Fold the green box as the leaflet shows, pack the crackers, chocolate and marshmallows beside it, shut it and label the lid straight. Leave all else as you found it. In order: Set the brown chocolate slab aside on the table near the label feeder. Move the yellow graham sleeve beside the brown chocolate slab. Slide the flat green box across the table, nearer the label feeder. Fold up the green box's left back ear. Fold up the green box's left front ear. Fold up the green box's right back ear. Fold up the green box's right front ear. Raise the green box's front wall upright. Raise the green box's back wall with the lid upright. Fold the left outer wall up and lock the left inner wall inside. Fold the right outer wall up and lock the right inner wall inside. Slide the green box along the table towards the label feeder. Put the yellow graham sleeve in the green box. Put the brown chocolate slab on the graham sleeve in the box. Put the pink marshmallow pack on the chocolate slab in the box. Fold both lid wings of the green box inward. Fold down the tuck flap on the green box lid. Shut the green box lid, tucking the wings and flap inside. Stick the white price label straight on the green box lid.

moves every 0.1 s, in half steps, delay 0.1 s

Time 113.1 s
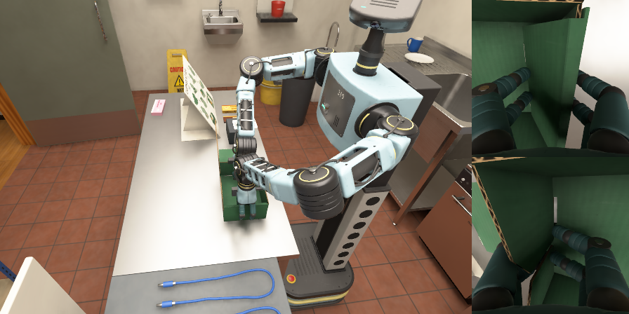C541 R508704457490593535508536407000t519494630i519509629m481506625r481492626e520612502 L514700403501600494512494401040t519527630i519470630m481470630r481520630e548609348

L503504486514500503500t500494499i500508499m500508499r500492498
L503502486520500503500t500494499i500509498m500509498r500491498
L503500489523500503500t500494499i500511498m500510498r500491498
L503500492524500502500t500494500i500512498m500512498r500491498
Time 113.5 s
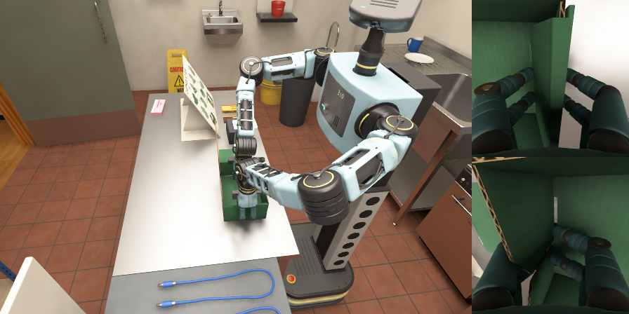C541 R508704457490593535508536407000t519494630i519509629m481506625r481492626e520612502 L515701401500600503512503401029t519519629i519474630m481474630r481514629e552610343

L501498493525500503500t500495499i500512497m500512497r500491497
L501498493525500503500t500496499i500513497m500513497r500490497
L503498494525500503500t500497499i500514496m500514496r500489496
L503498494523500503500t500497499i500515495m500515495r500488495
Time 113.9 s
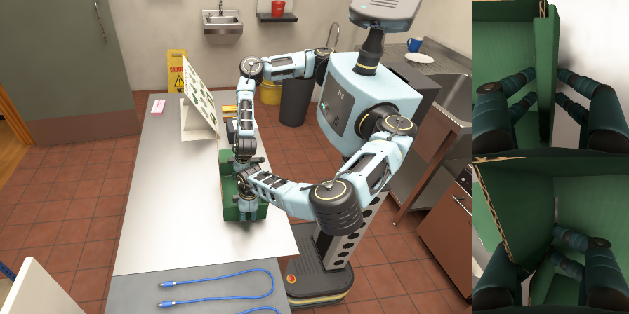C541 R508704457490593535508536407000t519494630i519509629m481506625r481492626e520612502 L515701400498599517512517402023t519515628i519476630m481475630r481513629e558611338

L501498496517500503500t500497499i500516495m500516495r500487495
Lt500496499i500517494m500517495r500486494
Li500518494m500518494r500485494
Lt500496498i500518494m500518494r500484493
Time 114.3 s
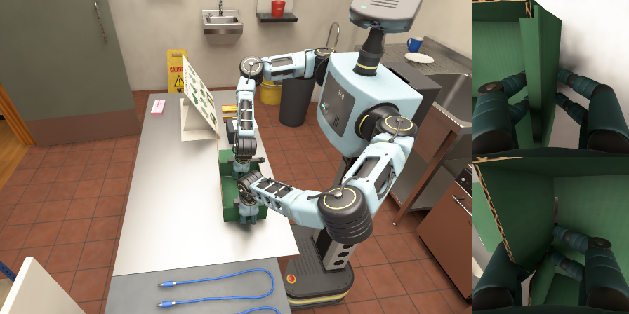C541 R508703456490593535508536407000t519494630i519510629m481506625r481492626e520612502 L515701400497597523513524404017t519513628i519479630m481479630r481511628e560612335

Lt500495498i500517494m500517494r500483492
Lt500495498m500516494r500483492
Lt500494498i500515494m500515494
L501500507486502497500t500495498i500512495m500513495
